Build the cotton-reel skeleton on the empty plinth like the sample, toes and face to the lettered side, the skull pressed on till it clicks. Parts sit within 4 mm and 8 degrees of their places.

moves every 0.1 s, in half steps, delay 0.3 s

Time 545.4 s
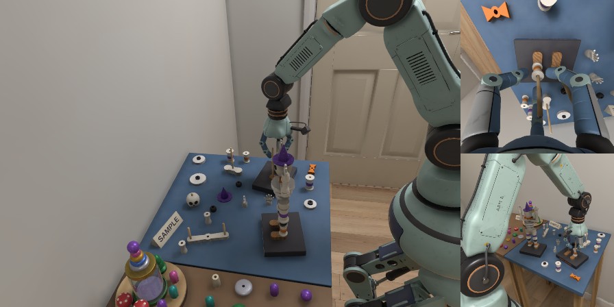C536 R525658470500600498416499445033t500475646i522512647m479512647e582537437

R461492534500510498500
R448530546500512500500
R440556554502514500500
R436566559502514500500
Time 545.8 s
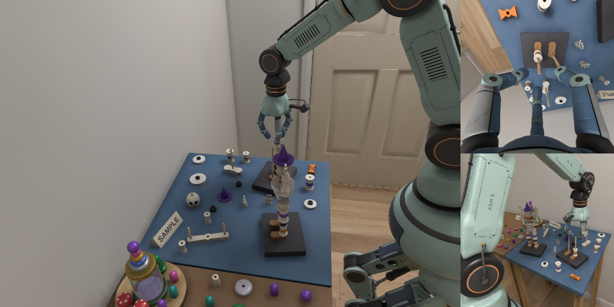C536 R522644474500600498414499448033t500475646i522512647m479512647e583537437

R438566557502514500500
R444560552502514502500
R452552544504512502500
R465538531502508502500
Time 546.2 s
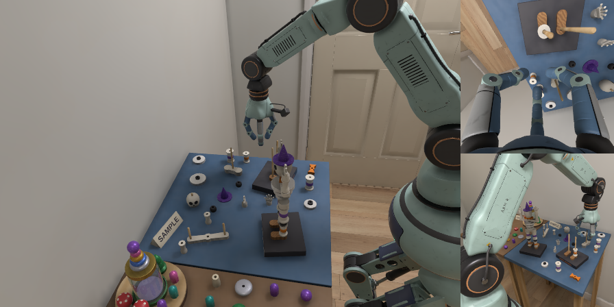C536 R509656486501600498410500457033t500475646i522512647m479512647e569549447

R479524519502506502500
R490510508
hold
hold
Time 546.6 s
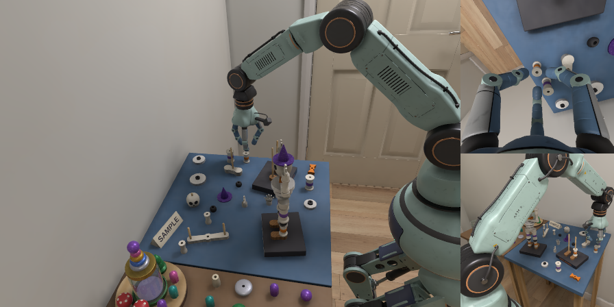C536 R500666494501600499406501465033t500475646i522512647m479512647e561559453

hold
hold
R500514500
R500530500
R500542500
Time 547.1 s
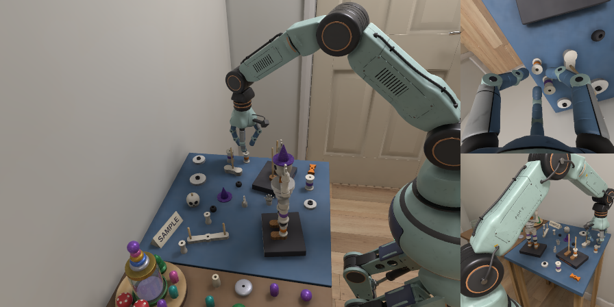C536 R499666495500600500406500465033t500475646i522512647m479512647e561559453

R500546500500498500500
R500536500
R500522500
hold
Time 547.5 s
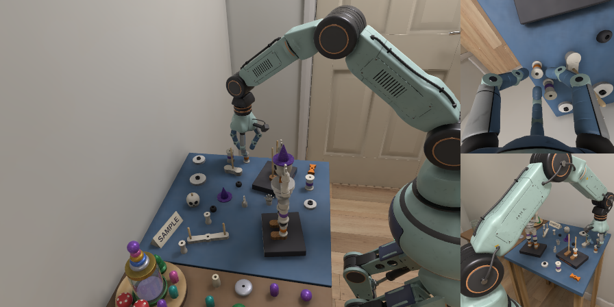C536 R499673495500600500406500465033t500475646i522512647m479512647e559563455

R500502500
Rt500505500i495497500m505497500
hold
Rt500505500i495497500
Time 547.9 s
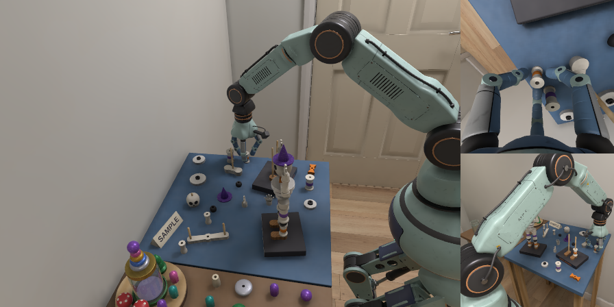C536 R499677495500600500407500464033t500475646i522512647m479512647e558564455

Rt500505500i495497500m505497500
Rt500505500i495497500m505497500
Rt500505500i495497500m505497500
Rt500505500i494497499m505497499
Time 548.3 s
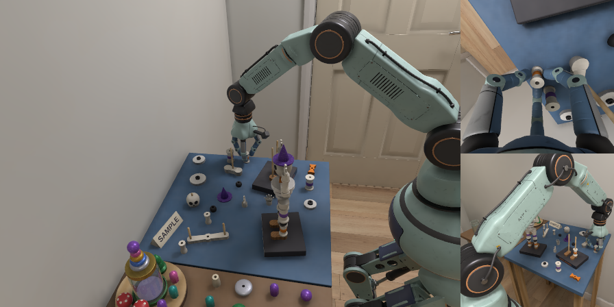C536 R499677495500600500407500464023t500481646i517509647m483510647e558564455

Rt500501500i498499499m505497499
Rt500503498i495497497m504497497
Rt500504497i493496496m506497496
Rt500504498i494497497m505498497
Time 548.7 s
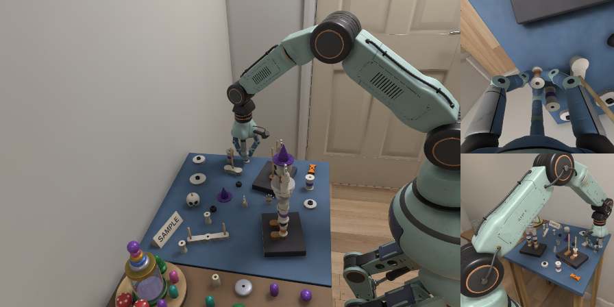C536 R499677495500600500407500464013t500485647i513507648m487507647e558564455

Rt500503499m504498498
hold
hold
R500486500i495498498
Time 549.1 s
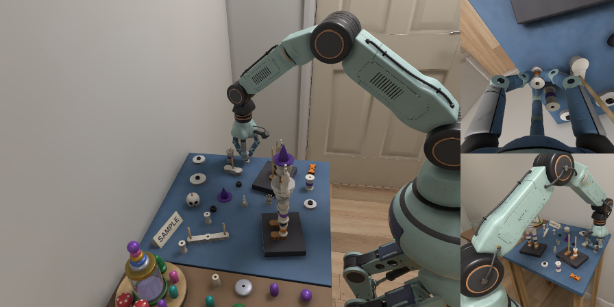C536 R499677495500600500407500464012t500485646i513507647m488507646e558564455

R502468496
R509444486
R517426471500502500500
R528424453
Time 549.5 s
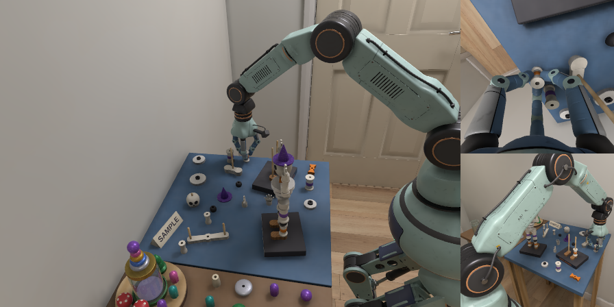C536 R499674495500600500407500464013t500485646i513507647m488507646e559563454

R536430441498502500500
R539434434498504498500
R539436432t500504498i494496497m505498498
R539436432500502498500
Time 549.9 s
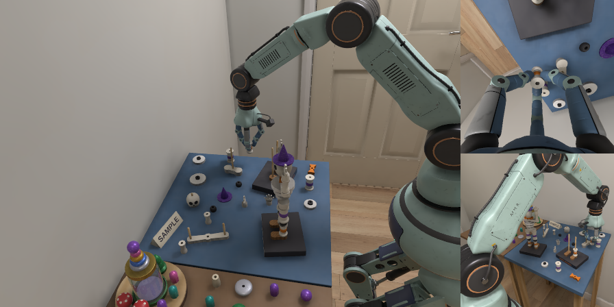C536 R505658485499600500406500466013t500485646i513507647m488507646e568550446

R539436434500504500500
R536444443
R530454453498502498500
R521468467
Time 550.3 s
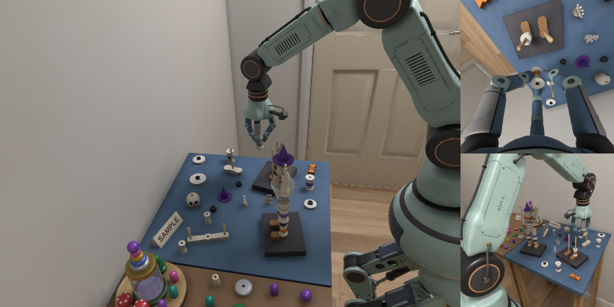C536 R513644470500600501405500468012t500486646i513507647m488507646e580538435

R511480480
R506492490
hold
hold
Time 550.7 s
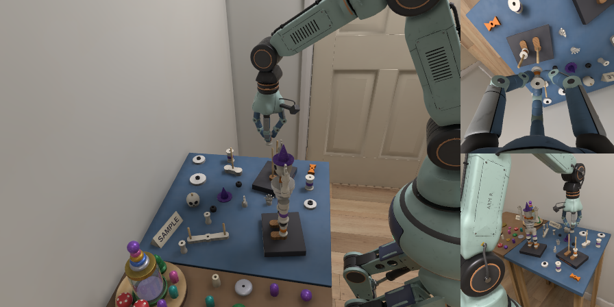C536 R518637463500600500405500469012t500486646i513507647m488507646e588533431

hold
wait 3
R508506496498500504500
R516512491496500506500
R514514491
